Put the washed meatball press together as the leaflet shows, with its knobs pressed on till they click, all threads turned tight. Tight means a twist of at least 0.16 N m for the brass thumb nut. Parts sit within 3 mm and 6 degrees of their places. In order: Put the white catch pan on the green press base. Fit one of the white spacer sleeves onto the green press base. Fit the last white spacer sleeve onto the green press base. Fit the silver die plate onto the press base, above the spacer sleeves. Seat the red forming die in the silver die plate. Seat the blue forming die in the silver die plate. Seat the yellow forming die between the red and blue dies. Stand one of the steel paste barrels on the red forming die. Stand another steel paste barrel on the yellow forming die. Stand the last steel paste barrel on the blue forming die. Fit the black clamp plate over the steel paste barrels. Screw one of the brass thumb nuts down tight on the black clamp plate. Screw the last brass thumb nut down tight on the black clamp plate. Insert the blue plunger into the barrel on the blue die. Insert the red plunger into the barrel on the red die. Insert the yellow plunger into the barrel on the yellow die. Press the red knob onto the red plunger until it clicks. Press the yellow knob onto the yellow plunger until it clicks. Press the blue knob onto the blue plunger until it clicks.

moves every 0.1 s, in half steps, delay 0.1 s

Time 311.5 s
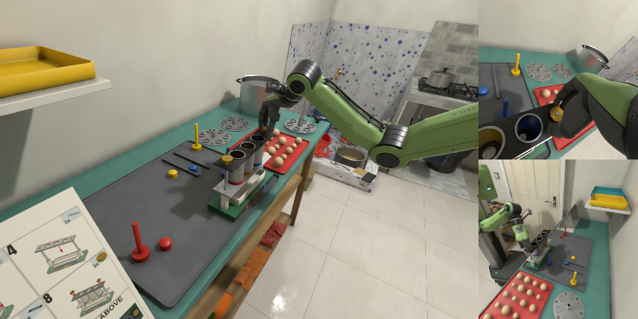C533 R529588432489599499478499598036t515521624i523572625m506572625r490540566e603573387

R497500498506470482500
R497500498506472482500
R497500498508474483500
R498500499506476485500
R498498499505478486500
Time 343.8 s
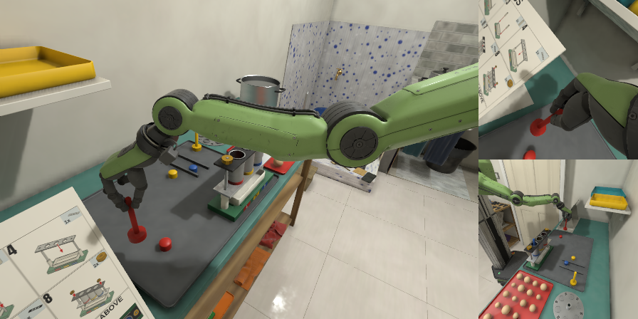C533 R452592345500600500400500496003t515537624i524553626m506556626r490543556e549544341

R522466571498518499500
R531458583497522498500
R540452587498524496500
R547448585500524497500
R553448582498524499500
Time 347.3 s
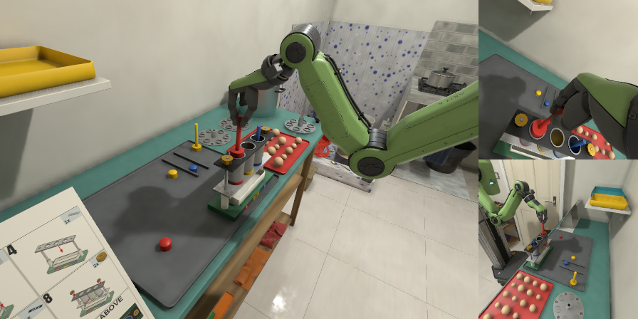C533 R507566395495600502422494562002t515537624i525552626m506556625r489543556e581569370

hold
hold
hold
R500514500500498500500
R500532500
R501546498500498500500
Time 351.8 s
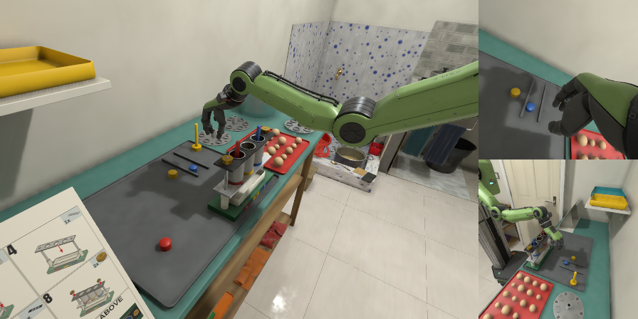C533 R489594430500600500431500573028t515525625i524568626m507569626r490540566e572555380

hold
hold
B501500500
B508500496
B520500490
B535499482
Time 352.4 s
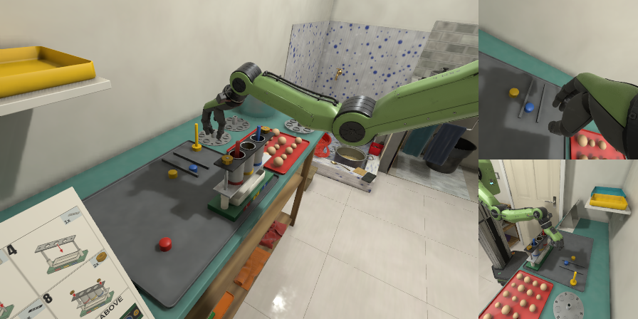C533 R488594430500600500431500573028t515525625i524568626m507569626r490540566e571555380

B548499475
R495506504 B557499471
R498504503 B562498470
B562498468
B559498470
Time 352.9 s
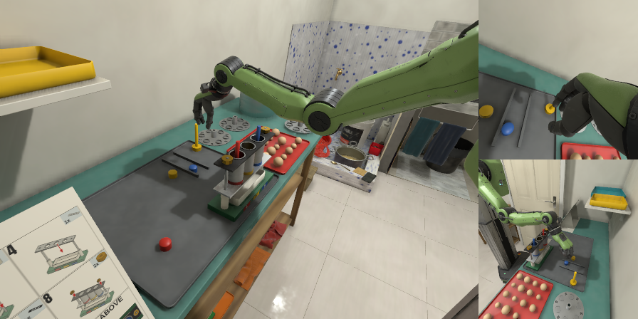C533 R477594450500600500438500578028t515525625i524568626m507569626r490540566e556555393

B551499476
B540499481
B526500487
R505494496 B511500494
hold
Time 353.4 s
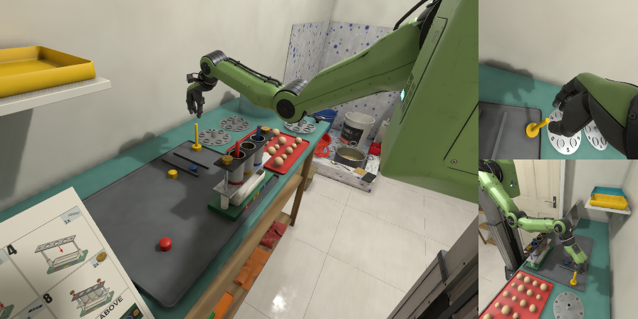C533 R468595471500600500445500583028t515525625i524568626m507569626r490540566e542555407

hold
hold
hold
hold
hold
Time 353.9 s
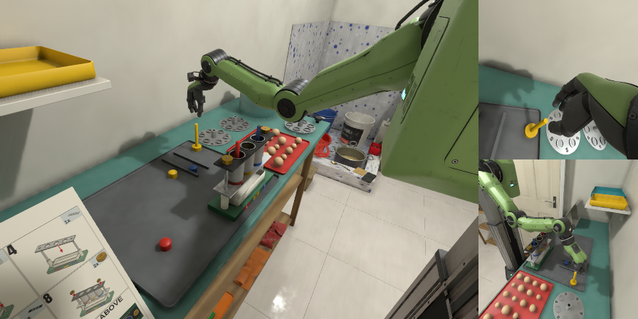C533 R469594471500600500445500583028t515525625i524568626m507569626r490540566e542555407

hold
R501514498
R498530499500498500500
R498546499
R499548502500498500500
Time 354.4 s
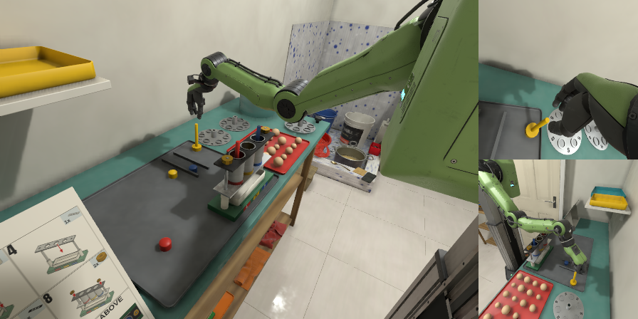C533 R469597471500600500445500583028t515525625i524568626m507569626r490540566e542555407

R502546501500498500500
R500538500
R501530498500498500500
R500522500
R500512500
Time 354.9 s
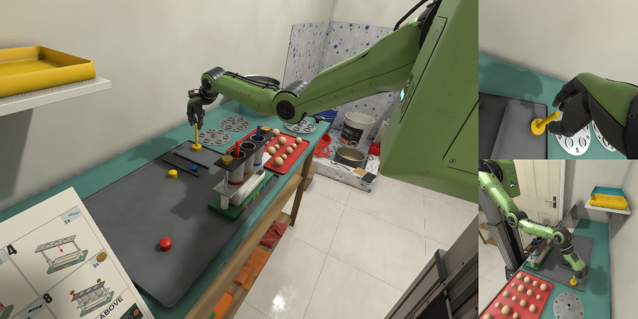C533 R469607471500600500443500582028t515525625i524568626m507569626r490540566e541556406

hold
hold
R501500498t500505500i500495500m500495500
Ri500494500m500494500
Rt500505500i500494500m500494500
Rt500505500i500494500m500494500
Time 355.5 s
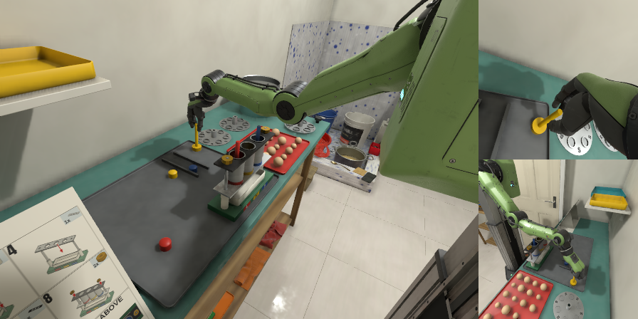C533 R469609471500600500443500582021t515529625i524565626m507565626r490540566e541556406

Rt500505500i500494500m500494500
Rt500505500i500493500m500494500
Rt500505500i500493500m500494500
Rt500505500i500493500m500494500
Rt500502499i499497499m500498499
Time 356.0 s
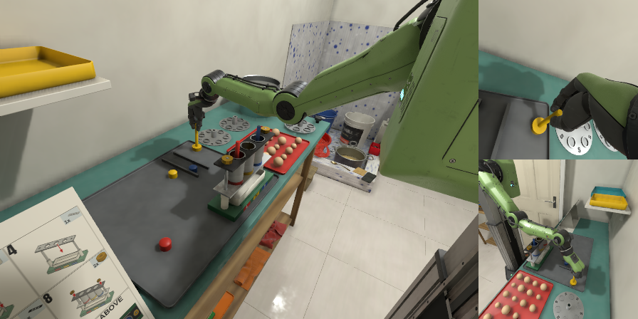C533 R469609471500600500443500582007t515535625i524556626m507557626r490540566e541556406

Rt501507498i499497498m499497498r500500499
Rt501510496i498496497m499496497r500500497
Ri500499498m500497498
Rt501508498m500498499r500500497
Rt501506498i499497498r500500497
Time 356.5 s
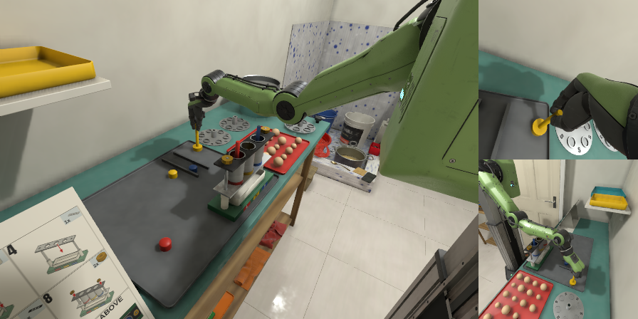C533 R469609471500600500443500582004t515536624i524554626m506555625r490540564e541556406

R500492500i499496499
R500478500r500500497
R500466500
R500462500500502500500m500496498r500501498
R500470500
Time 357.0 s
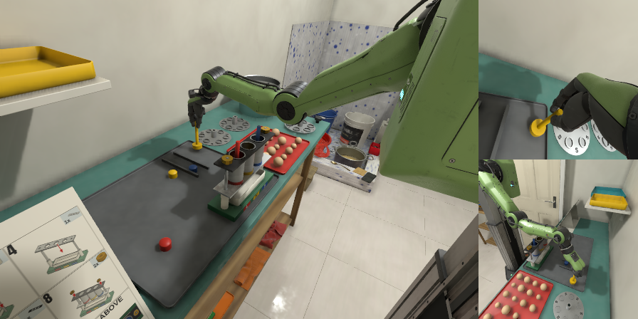C533 R469606471500600500443500582004t515536624i524554626m506556626r490541559e542556406

R500484500r500501499
Rt500507498r500501499
Ri499496498
R500498500r500501499
R500494500
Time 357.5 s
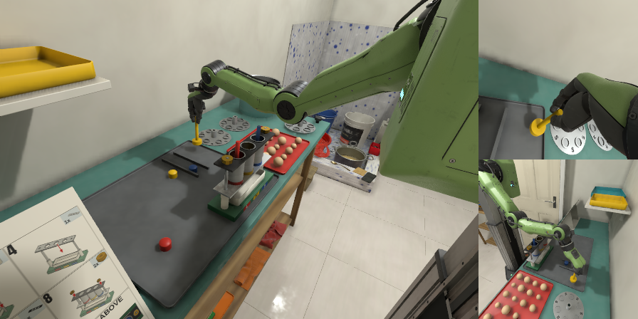C533 R469602471500600500444500583004t515536624i524554626m506555625r490542558e542556406

R500482500e500486500
R500466500t501508498r500500499e500470500
R500450500e502458501
R501448498i498496499e502458501
R501452498e500458500
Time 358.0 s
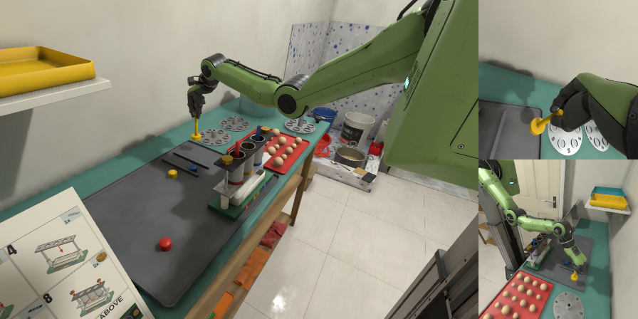C533 R469595471500600500444500583003t515536624i524554625m506555625r490543557e542551407

R501460498e501458498
R500458500e500456500
R500460500e500456500
R500468500e501458498
Re501474498
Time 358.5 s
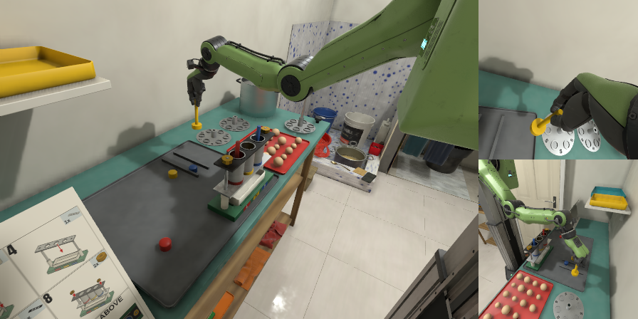C533 R469584471500600500444500583004t515536624i524555626m506555625r490543556e542539407

hold
hold
hold
hold
R507484477502498501500
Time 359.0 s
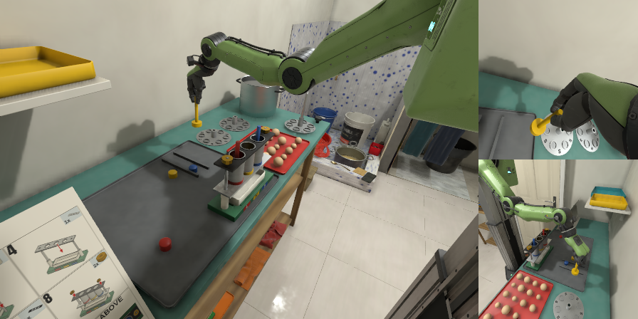C533 R469582471500600500444500583004t515536624i524555626m506555625r490543556e542536406

R516470450503496499500
R530464428503494499500
R537460418503494499500
R545460411500494500500
R550462409500494500500
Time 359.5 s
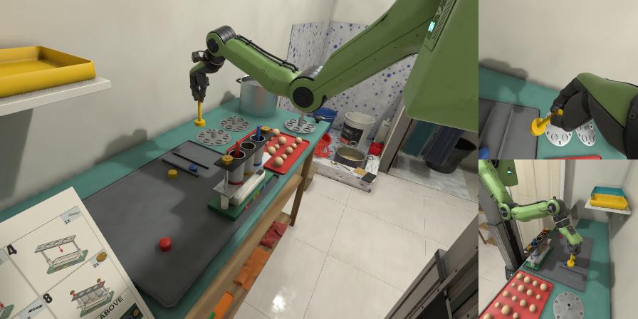C533 R474575458500600502441498580004t515536624i524555626m506555625r490543556e550547401

R556464407500494500500
R559466409500494500500
R563466411498494499500
R564468414498494499500
R567470415
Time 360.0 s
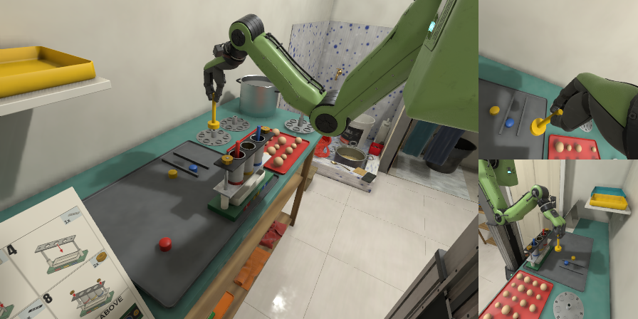C533 R489566436499600503437497577004t515536624i524555626m506555625r490543556e564557393

R570472419498496499500
R570474423498496499500
R567478429497496501500
R560484439
R550492449496498498500
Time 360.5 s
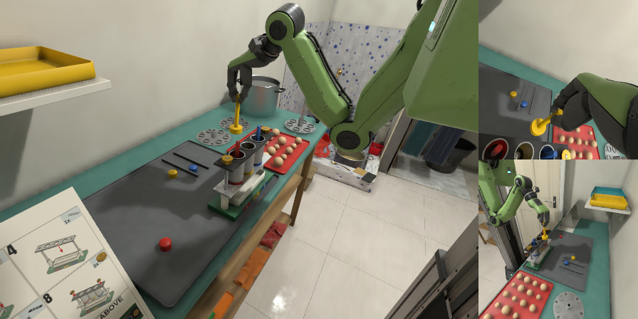C533 R507559416498600503434497575004t515536624i524555626m506555625r490543556e575563385

R531510469496498496500
R513526484
R502522496
R498510499498500499500
hold
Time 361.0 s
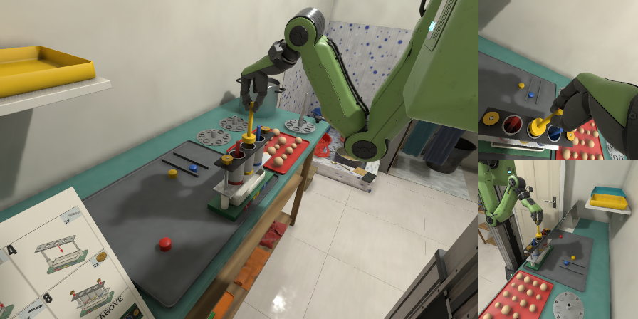C533 R514561408499600500433499574004t515536624i524555626m506555625r490543556e582565381

hold
R501506498502498501500t500508498i499495498r500501499
R501512498504494500500
R502514501
R500512500502496501500
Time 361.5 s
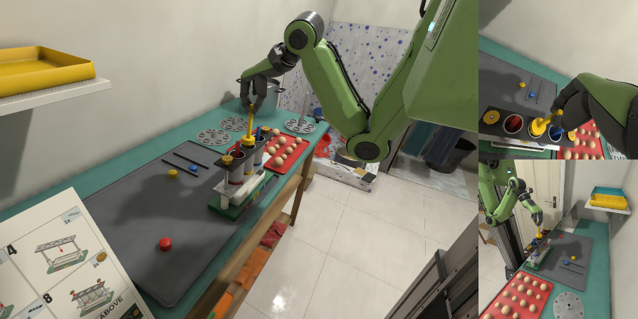C533 R514563408499600501431499573004t515536624i524554626m506555625r490543556e584566380

R500510500
hold
hold
hold
R500500500
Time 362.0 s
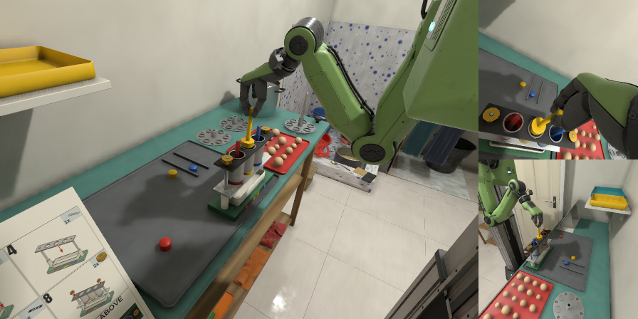C533 R514565408499600502430498572004t515536624i524554626m506555625r490544555e586566379

R502506501498502499500
R504510502
R502512501
R501510498
R501506498
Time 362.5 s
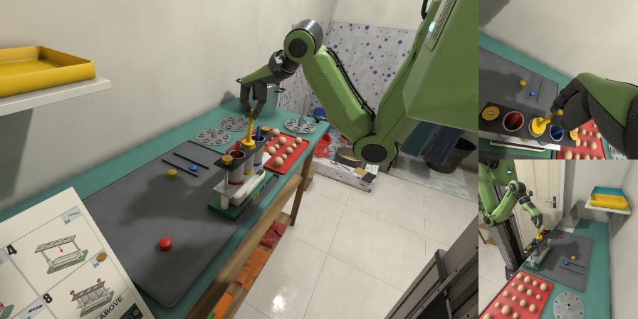C533 R515567409500600501431499572004t515536624i524554626m506555625r490544555e587566379

hold
hold
R498514499501496498500
R498530499501494498500
R498546499501492498500
